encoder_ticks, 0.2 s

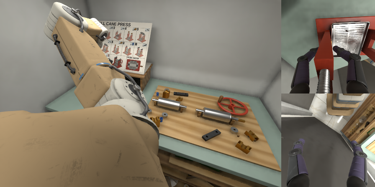R joints 161 17 -127 96 -77 61 64, 347 -216 298, 0 0 -100, 0 100 0, 126, tips 0 -74 146, 0 74 147. L joints 51 132 -88 70 -69 35 159, -74 731 90, 0 1 -100, 55 -84 -1, 26, tips 0 21 146, 0 -22 146. Torso joints 395. Base. Head 80 36. Camera 44 89 479, 14 79 -59, 99 -17 0
3874,2239,604,3138,1175,2746,2781,126,0,-74,146,0,74,147,2633,3552,1049,2849,1264,2447,3855,26,0,21,146,0,-22,146,395,0,0,2048,2960,2460

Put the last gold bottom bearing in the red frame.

3874,2239,604,3138,1175,2746,2781,126,0,-74,146,0,74,147,2633,3552,1049,2848,1264,2447,3855,31,0,24,146,0,-24,146,395,0,0,2048,2960,2460
